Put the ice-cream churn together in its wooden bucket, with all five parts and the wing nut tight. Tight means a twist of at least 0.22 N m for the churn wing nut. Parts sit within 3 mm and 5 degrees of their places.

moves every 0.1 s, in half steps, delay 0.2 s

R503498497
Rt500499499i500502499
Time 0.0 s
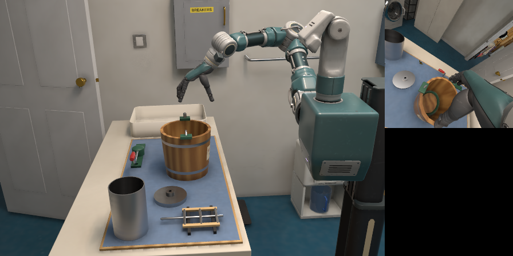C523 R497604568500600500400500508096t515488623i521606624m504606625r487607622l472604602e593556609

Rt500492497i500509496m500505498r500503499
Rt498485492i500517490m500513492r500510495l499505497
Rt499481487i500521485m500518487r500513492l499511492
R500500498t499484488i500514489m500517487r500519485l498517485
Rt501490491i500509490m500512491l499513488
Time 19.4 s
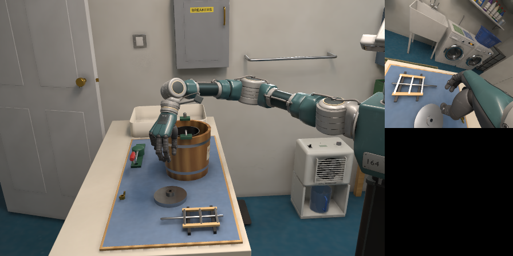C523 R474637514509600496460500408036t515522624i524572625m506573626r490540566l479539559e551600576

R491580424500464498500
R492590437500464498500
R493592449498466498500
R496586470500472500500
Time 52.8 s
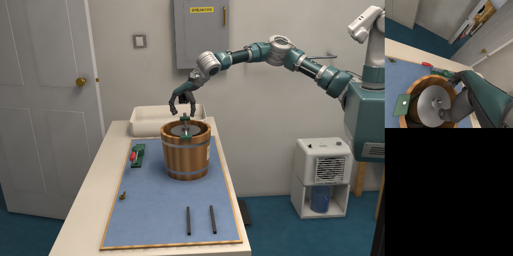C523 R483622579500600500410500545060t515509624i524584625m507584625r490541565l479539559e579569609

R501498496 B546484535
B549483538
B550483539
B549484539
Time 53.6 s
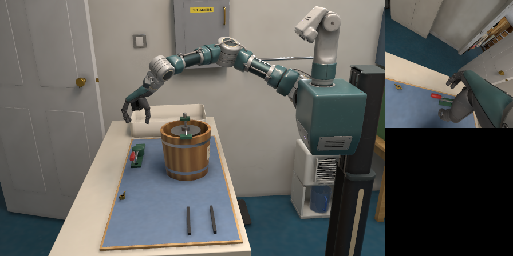C523 R439622563501600500404501526060t515509624i524584625m507584625r490541565l479539559e531569611

B517494513
hold
hold
hold
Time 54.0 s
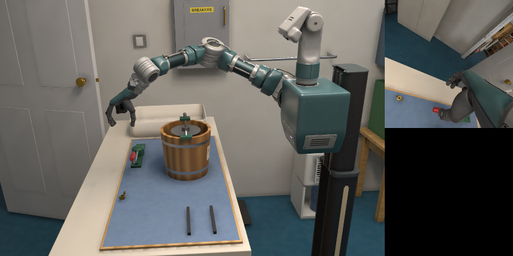C523 R428622557501600500402501521060t515509624i524584625m507584625r490541565l479539559e515568610

hold
hold
hold
hold
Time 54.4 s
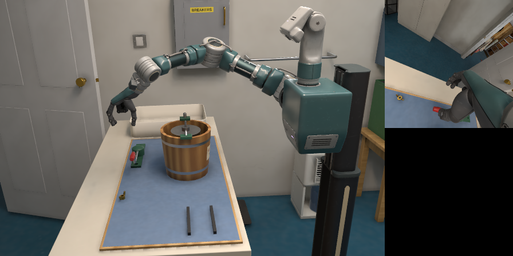C523 R430622557500600500402500521060t515509624i524584625m507584625r490541565l479539559e515569610

hold
hold
hold
hold
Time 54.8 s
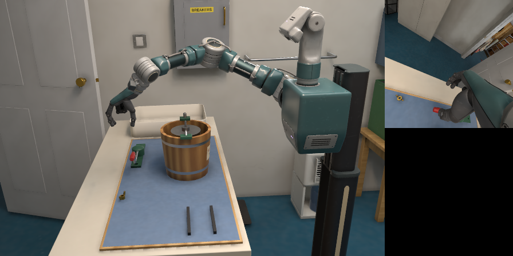C523 R429622557500600500402500521060t515509624i524584625m507584625r490541565l479539559e514569610

R503512521502508500500t500495500i499505500m500505500
R504528546502518500500t500493500i499507500m500507500
R504546575504530499500
R505556587504536499500e502518525
R505562595507540497500e503520523
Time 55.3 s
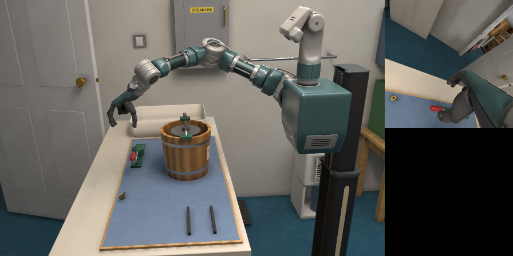C523 R429626564500600501404500529070t515504624i523590625m507590625r490541565l479539559e515570612

R505562595505540497500e499524520
R505564595505540497500e498528518
R503564597505540497500e495532515
R503566597507540497500
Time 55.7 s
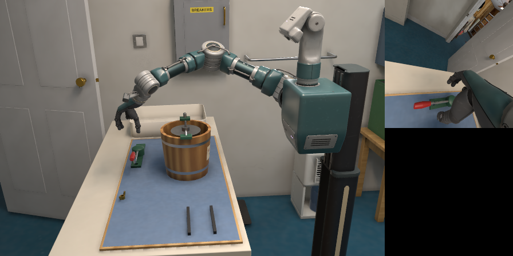C523 R430639583503600504416501554073t515503624i523591625m507591625r490541565l479539559e516573617

R503568593505540497500e490554516
R504570591505540497500e491562514
R504570589505538497500e488556506
R504562571505530497500
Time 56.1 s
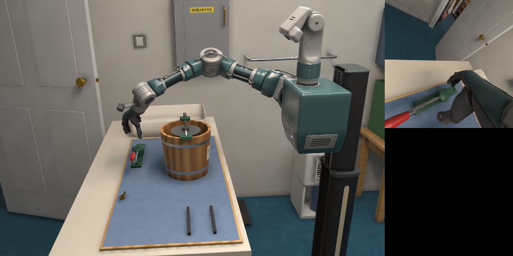C523 R430653603507600505435500576073t515503624i523591625m507591625r490541565l479539559e515581621

R503550548502522498500
R503530523
R503514507
hold
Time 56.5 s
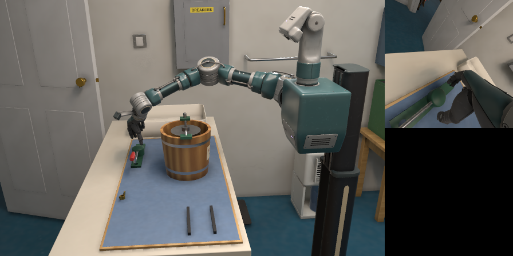C523 R431665617510599506451500587073t515503624i523591625m507591625r490541565l479539559e513590622

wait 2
R502498498
R502500498t500504500i500496500m500497500
R502514498500502498500t500506500i500494500m500495500
R502530498t500506500i500494500m500495500
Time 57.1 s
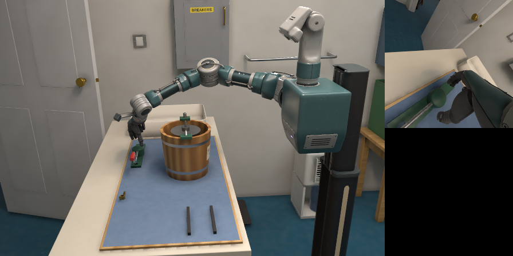C523 R431666617510599506451500587073t515503624i523591625m507591625r490541565l479539559e513591622

R502542498t500505500i500494500m500495500
R502546498t500505500i500494500m500495500
R502540498t500505500i500495500m500495500
R502530498t500504500i500495500m500495500
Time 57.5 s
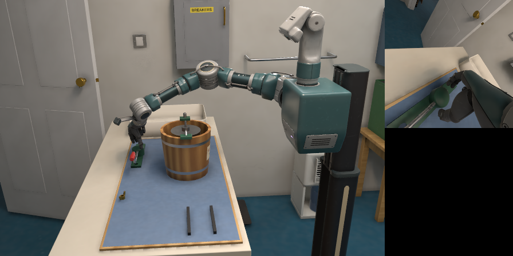C523 R431671618511599506452500588060t515509624i523584625m507585625r490541565l479539559e512595621

R503516497t500504500i501500500m500495500
Rt500499500i500501500m500495500
Rt501508500i500496500m500497500
Rt502525495i499487498m499489497r500500498l500500498
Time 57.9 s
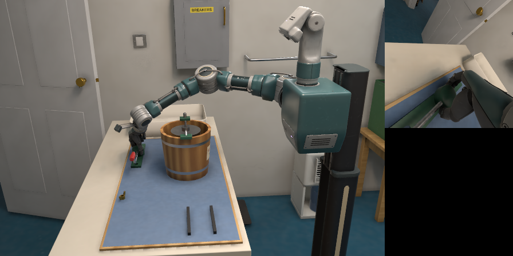C523 R431678618511599506452500588052t515513624i524580625m507580625r490541565l479539559e511599620

Rt504540488i498480496m499482494r500500497
Rt504543486i498478496m499480494r500500497l501500497
Rt504543485i498476495m500478493r500500497
Rr500500497l501500498
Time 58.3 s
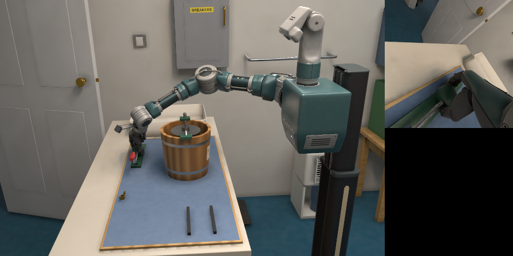C523 R431678617511599506452500588048t515516624i524579625m506578625r490541563l479539558e511599620

Rm500477493r500500497l500500498
Rl500500498
Rr500501497l500500498
hold
Rl500501498
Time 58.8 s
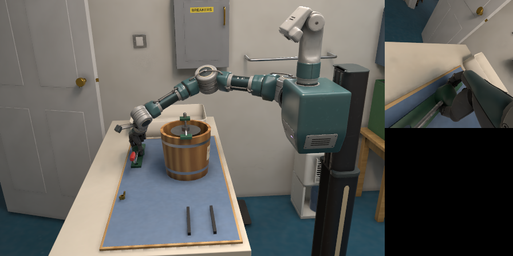C523 R431678617511599506452500588047t515516624i525579625m506578625r490540559l479540554e511599620

hold
Rr499501499
hold
R502496498r500501499l500501499e495498493
R502480498500496500500e500488500
R502458498500490500500e506476510
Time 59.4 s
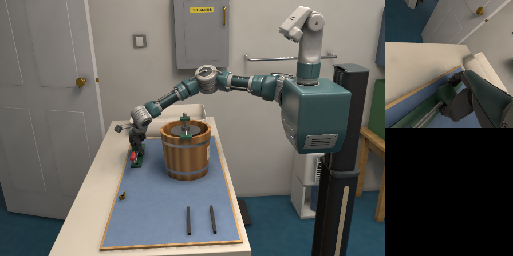C523 R431678618511599506452500588047t515516624i525579625m507578625r490542557l478541552e511599620

R504434499500480502500
R505418497500470502500
R505406495500464500500
R505406495500460500500
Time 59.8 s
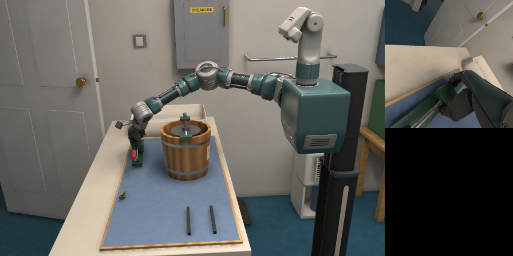C523 R431672618511599507446500584047t515516624i525578625m507578625r490542556l478541551e513594622

R508408494500460500500e535458537
R510410494498460500500e537460535
R512410491498460500500e536466533
R512412491498460500500e536472531
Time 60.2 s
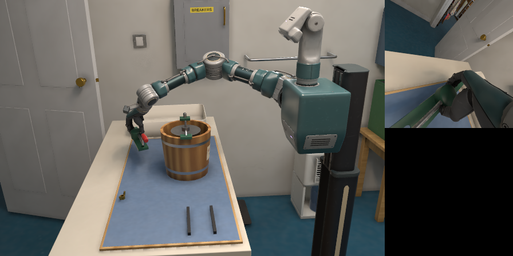C523 R431655617508599510425500566047t515516624i525578625m507578625r490542556l478541551e520585631

R514412491498460500500
R514410491498460500500
R517412487498460500500
R520412486498460500500
